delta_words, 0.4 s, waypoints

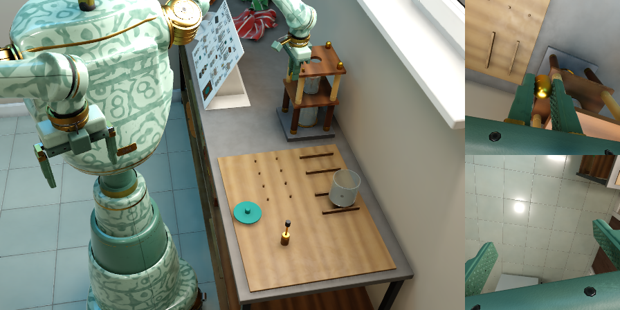R -263 696 661, 0 100 -1, 85 0 53, 110. L 232 972 1374, 0 100 -1, -31 1 95, 19. Base. Camera 1314, 2 70 71, 100 -3 0

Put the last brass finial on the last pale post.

R right 0 L right 37 up 19 away 51 ccw 16 close 10
